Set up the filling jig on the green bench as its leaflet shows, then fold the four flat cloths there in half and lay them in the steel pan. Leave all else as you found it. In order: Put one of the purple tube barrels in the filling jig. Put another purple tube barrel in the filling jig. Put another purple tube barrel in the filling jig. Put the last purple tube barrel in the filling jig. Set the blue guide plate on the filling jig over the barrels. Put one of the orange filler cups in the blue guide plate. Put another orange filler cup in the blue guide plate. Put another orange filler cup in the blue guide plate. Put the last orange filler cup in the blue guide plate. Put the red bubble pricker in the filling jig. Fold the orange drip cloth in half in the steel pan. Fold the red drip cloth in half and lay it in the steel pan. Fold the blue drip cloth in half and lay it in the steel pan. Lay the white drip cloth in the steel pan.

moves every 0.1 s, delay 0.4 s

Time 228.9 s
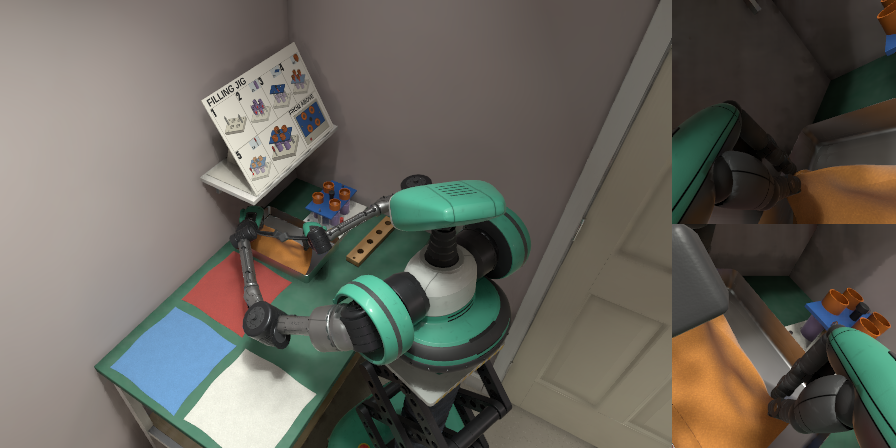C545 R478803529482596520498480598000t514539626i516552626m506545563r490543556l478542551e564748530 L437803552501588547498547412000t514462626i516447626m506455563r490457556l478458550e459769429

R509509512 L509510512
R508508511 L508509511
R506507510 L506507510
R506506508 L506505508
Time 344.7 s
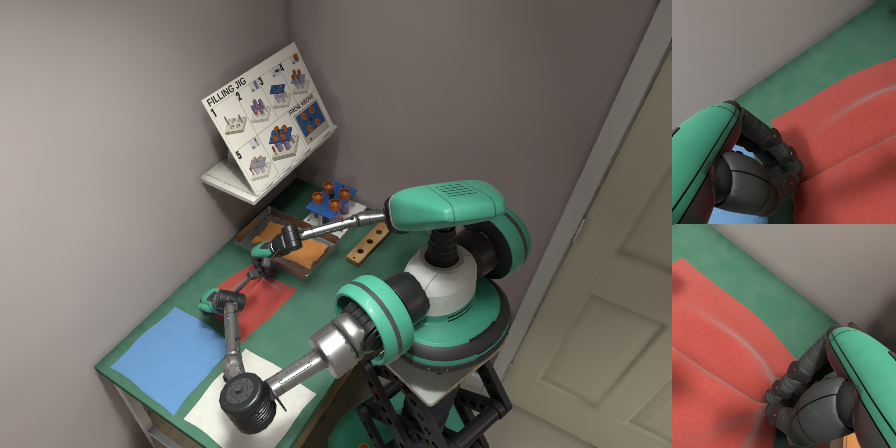C545 R443811506496600496414498551000t515535624i522545624m505544624r490542556l478542551e550754514 L417811468506599515580504441000t516458623i524449625m506451624r490459560l479460555e457748365

R501502500 L514502490498501500500
R500502500 L515502490498501500500i499498500r500499501l500499501
R500502500 L515502490498501500500
R500502500 L515502489
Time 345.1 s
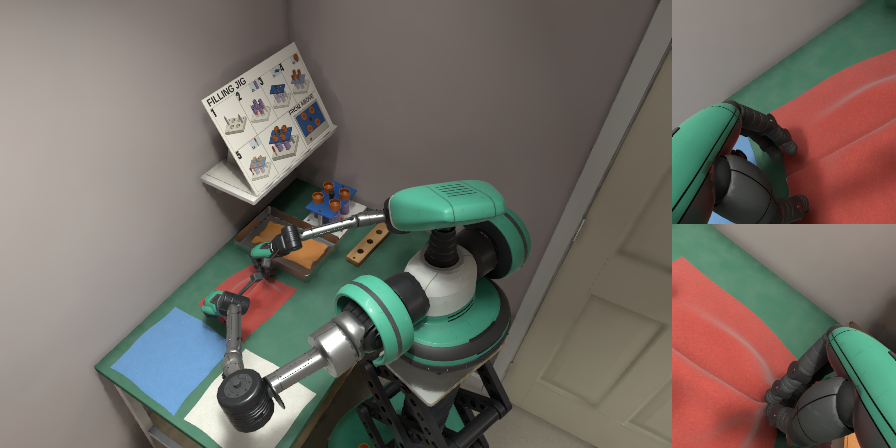C545 R443812506496600496414499551000t515535624i522545624m505544624r490542556l478542551e550754514 L421812466506599514580504440045t515484625i525424626m507423626r490461564l479462558e457741364

R500502500 L515503489499501500500
R500502500 L513504491498501500500
R501502500 L510506493497501499500
R501502500 L506509496496501498500
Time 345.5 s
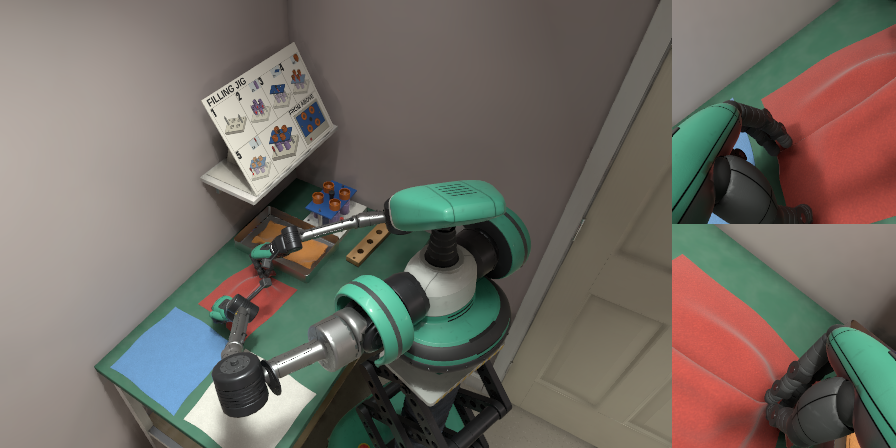C545 R443813506496600496414499551000t515534624i522545624m505544624r490542556l478542551e550755514 L427813461505599511579503439056t515489624i524418625m506418625r490460566l479461559e456727366

R500501500 L503512498496501497500
R500501500 L501510499497501497500
L500506499498501498500
R500500500
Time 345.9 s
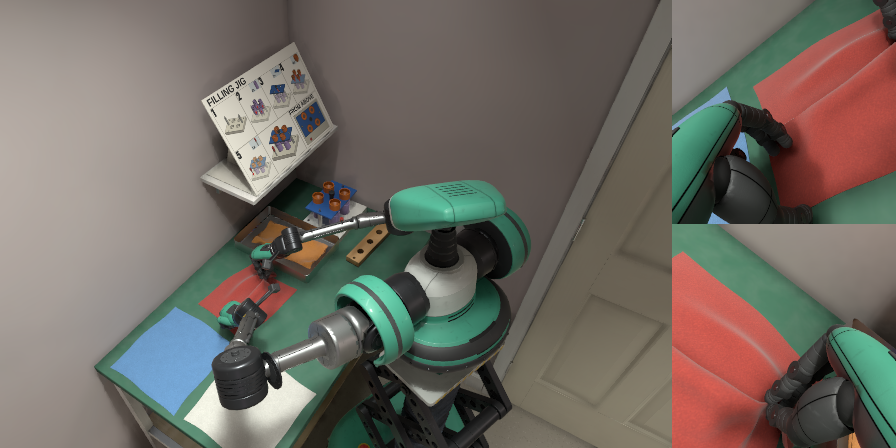C545 R444814506496600496414498551000t515534624i522545624m505544624r490542556l478542551e550755514 L433815457506599509578501438056t515489624i524418626m506418625r490460566l479461560e456722366

hold
Lm500499501
L500503499499500499500
Lm500499502
